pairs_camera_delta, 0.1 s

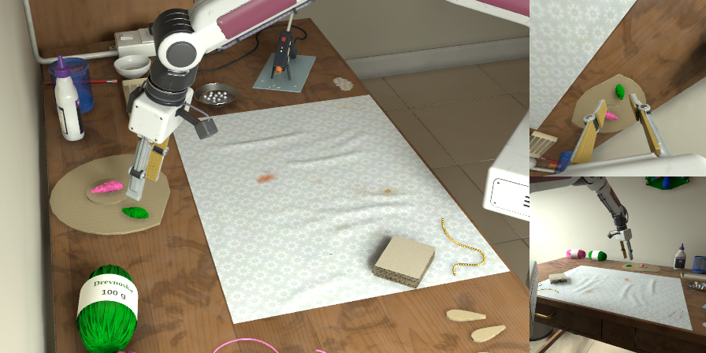R -202 5 1332, -27 74 62, -36 52 -78, 50. Camera 805, -2 -84 -55

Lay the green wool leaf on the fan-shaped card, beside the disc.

position x=+35 y=-30 z=-17 rotation rx=+0.4 ry=+0.2 rz=-0.3 grip=+29
